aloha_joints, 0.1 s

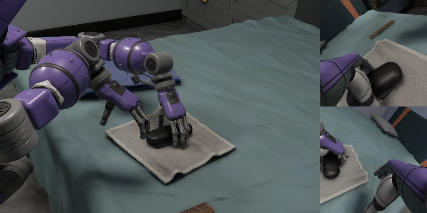R joints 152 11 -85 101 -112 95 -92, 589 78 155, 0 0 -100, 100 0 0, 96, tips 15 -12 123, 21 106 124, 4 106 125, -13 107 122. L joints 118 58 -65 88 91 -62 -20, 673 257 25, 0 0 -100, -71 70 0, 85, tips 15 3 124, 21 -97 125, 4 -97 125, -12 -97 122. Torso joints 22. Camera 875 -737 767, -19 82 -54, 97 26 5
[2.055, 1.016, -1.137, 1.534, 1.593, -1.086, -0.346, 0.88, 0.015, 0.003, 0.124, 0.021, -0.097, 0.125, 0.004, -0.097, 0.125, -0.012, -0.097, 0.122, 2.645, 0.191, -1.483, 1.763, -1.959, 1.652, -1.602, 1.00, 0.015, -0.012, 0.123, 0.021, 0.106, 0.124, 0.004, 0.106, 0.125, -0.013, 0.107, 0.122, 0.022]

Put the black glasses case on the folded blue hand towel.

[2.056, 1.016, -1.137, 1.534, 1.593, -1.086, -0.346, 0.70, 0.015, -0.008, 0.124, 0.021, -0.085, 0.125, 0.004, -0.086, 0.125, -0.012, -0.087, 0.122, 2.645, 0.191, -1.483, 1.763, -1.960, 1.652, -1.602, 1.00, 0.015, -0.012, 0.123, 0.021, 0.106, 0.124, 0.004, 0.106, 0.125, -0.013, 0.107, 0.122, 0.022]
